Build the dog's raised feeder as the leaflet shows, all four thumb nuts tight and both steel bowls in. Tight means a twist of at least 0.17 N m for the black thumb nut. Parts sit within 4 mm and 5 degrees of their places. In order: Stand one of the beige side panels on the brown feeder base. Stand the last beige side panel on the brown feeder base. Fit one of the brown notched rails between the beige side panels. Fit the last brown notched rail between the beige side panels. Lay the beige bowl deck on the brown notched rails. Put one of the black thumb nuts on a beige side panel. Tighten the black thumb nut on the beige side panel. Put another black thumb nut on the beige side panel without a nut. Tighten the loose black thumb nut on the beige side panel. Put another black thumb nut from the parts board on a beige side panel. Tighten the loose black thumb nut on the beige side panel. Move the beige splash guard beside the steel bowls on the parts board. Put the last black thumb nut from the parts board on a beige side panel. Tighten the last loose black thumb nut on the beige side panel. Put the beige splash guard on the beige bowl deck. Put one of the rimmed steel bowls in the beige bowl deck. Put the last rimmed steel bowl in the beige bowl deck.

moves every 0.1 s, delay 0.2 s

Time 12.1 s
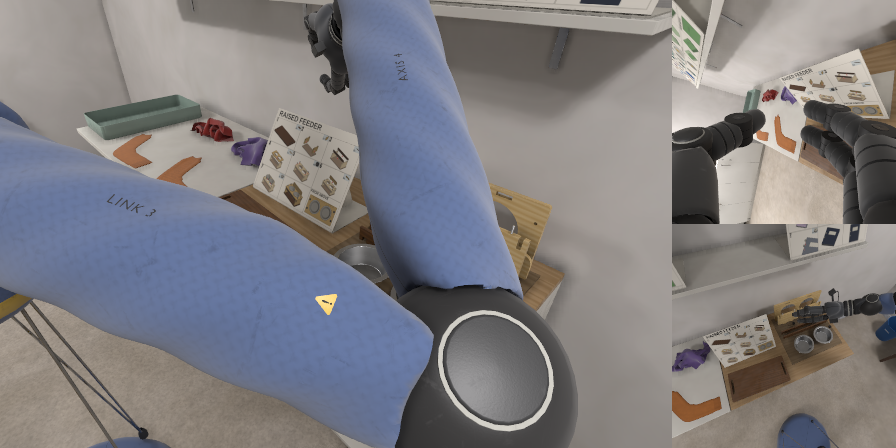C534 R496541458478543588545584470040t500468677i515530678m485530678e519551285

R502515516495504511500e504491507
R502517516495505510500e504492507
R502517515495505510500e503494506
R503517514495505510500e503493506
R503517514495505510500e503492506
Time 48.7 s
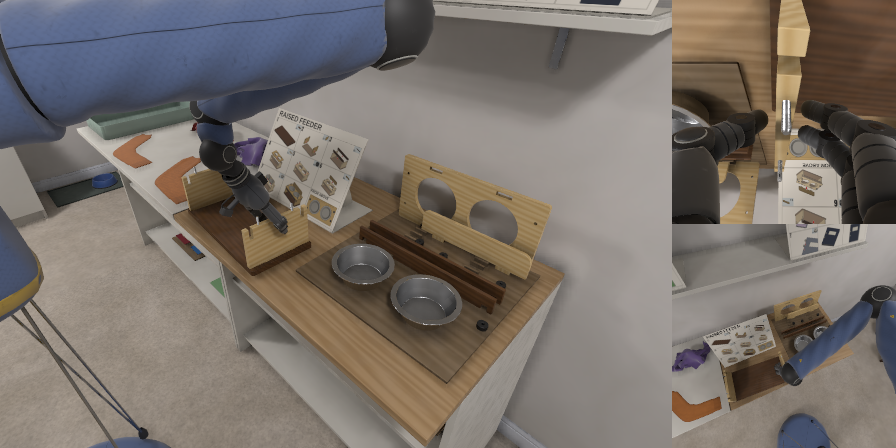C534 R462641460535589531435499576033t500471676i515527678m485527678e517514390

R512463492494491499500t500504500i500495500m500496500e508467467
R528471492491485499500i500498500e518482445
R540481492489481499500t500509497i500493498m500493498e521494436
R548489492488479499500t500503499i500497499m500498499e520501435
R551493493489477500500t500508497i500493498m500494498e515502438
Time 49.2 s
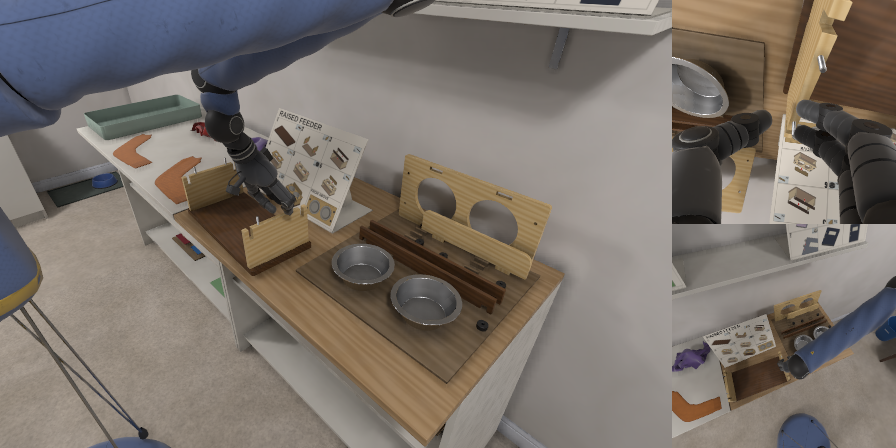C534 R469625456531591528423507564024t500476676i515522678m485523678e519497379

R553495493490476500500t500497502i500503501m500502501
R554497491491476500500
R557499490492475501500m500503502e508510448
R560502489493474501500e505508454
R562504490494474501500t500499500e504508460
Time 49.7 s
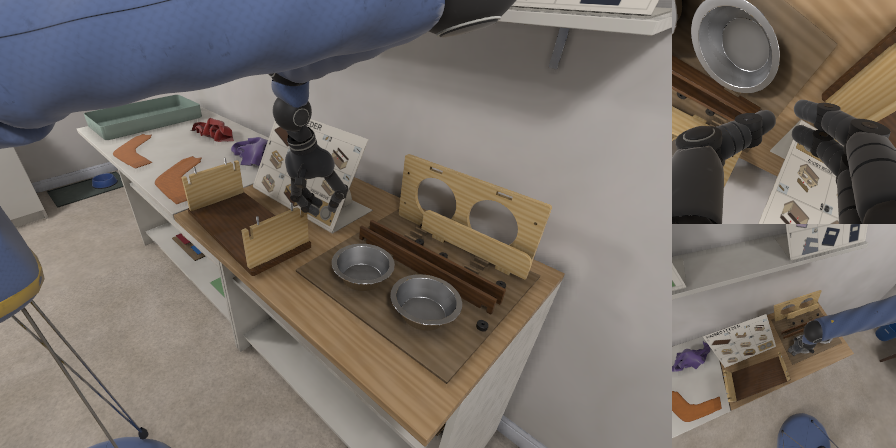C534 R497623452520596521404515524020t500479676i515521678m485521677e526497349

R562505490496474501500e502509469
R561504490497473502500e503518471
R560505489498472502500e503522476
R559505489499472501500e502516484
R558505490501471501500e501508492
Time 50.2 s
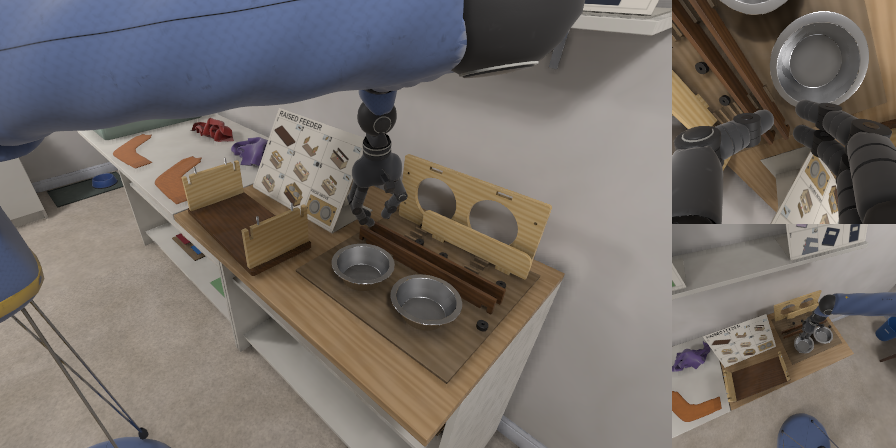C534 R530626446506598519404511475022t500477676i515522678m485522678e528502329

R554507491503471501500e500504499
R539520494503478500500
R522533497502486500500
R507534500501493499500e503522511
R499525502e503524504
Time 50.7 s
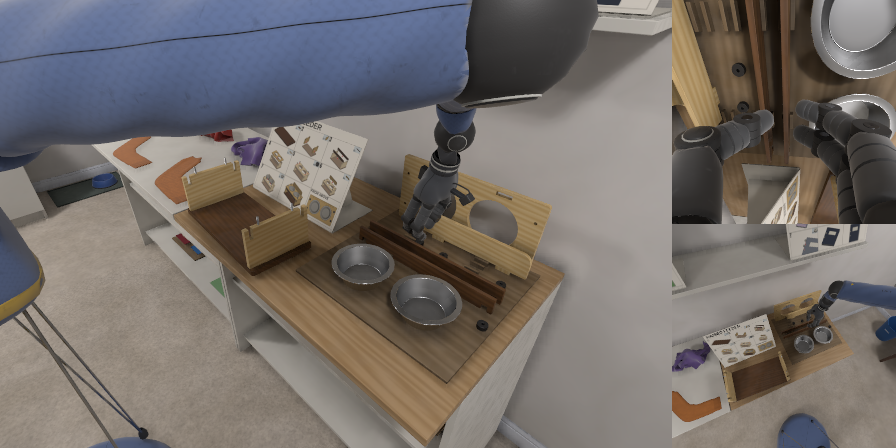C534 R556633442493598521425509435022t500477676i515522678m485522678e528507326

R496512500e502518500
R497503499e500508501
hold
hold
hold
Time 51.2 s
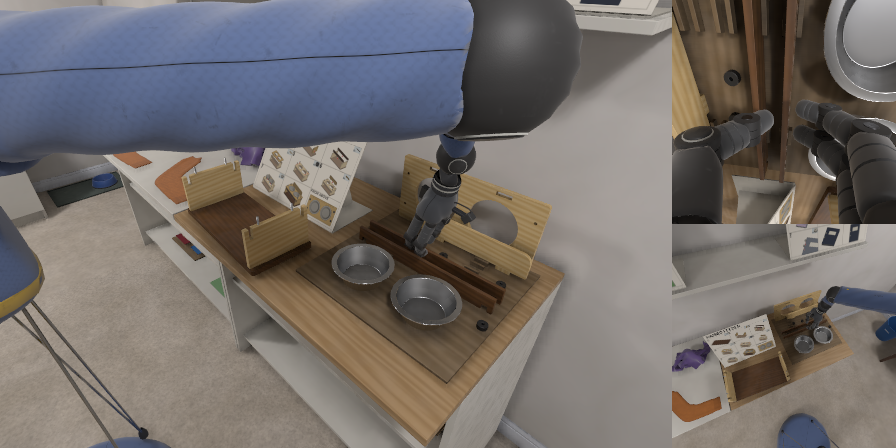C534 R557643442493597522428510432022t500477676i515522678m485522678e529514328

hold
hold
hold
R497508500e501503507
R497519500e501508511
R497526501e501512512
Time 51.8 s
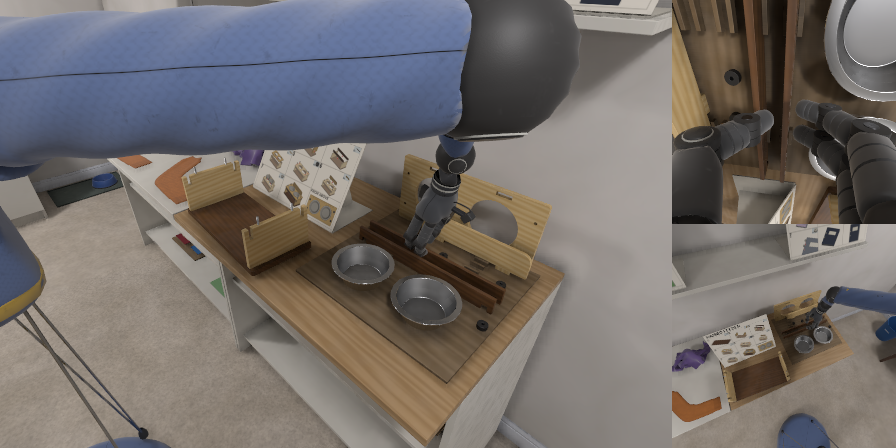C534 R557643442493597522427510432022t500477676i515522678m485522678e529514328

R496528500500501500500e501517509
R497522501501501500500e501512507
R497517500e501510506
R497508500
hold
